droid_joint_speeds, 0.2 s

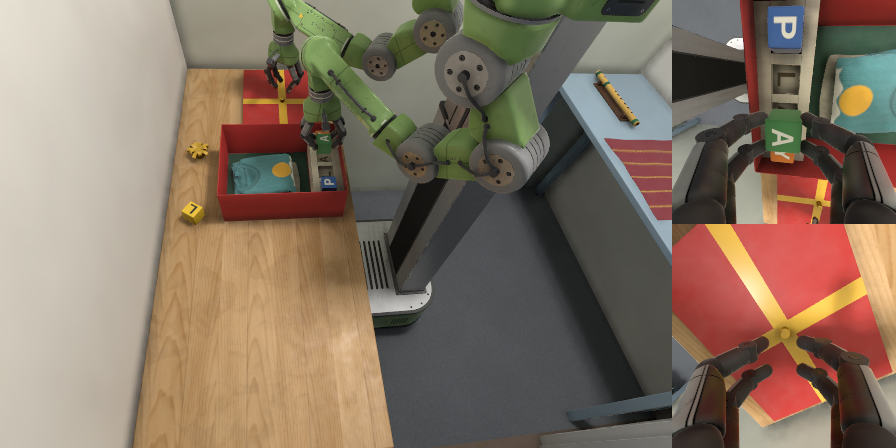R joints 30 -30 59 76 131 134 130, 370 -364 83, 0 1 -100, 87 -49 0, 30, tips 18 -24 146, 18 22 146, -18 22 146, -18 -22 146. L joints -47 -42 83 68 124 149 -12, 276 -43 151, -10 0 -99, 99 0 -10, 34, tips 18 25 146, 18 -25 146, -18 -25 146, -18 25 146. Torso joints 776. Base. Camera 399 689 894, -14 -52 -84, -99 11 10

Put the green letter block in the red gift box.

[0.03, 0.07, -0.13, -0.02, 0.07, -0.13, 0.11, 0.79, 0.000, 0.006, 0.000, 0.000, 0.000, 0.000, 0.000, 0.000, 0.000, 0.000, 0.000, 0.000, -0.06, 0.10, -0.29, 0.12, 0.14, -0.18, 0.20, 0.85, 0.000, 0.000, 0.000, 0.000, 0.000, 0.000, 0.000, 0.000, 0.000, 0.000, 0.000, 0.000, 0.000, 0.000, 0.000, 0.00]
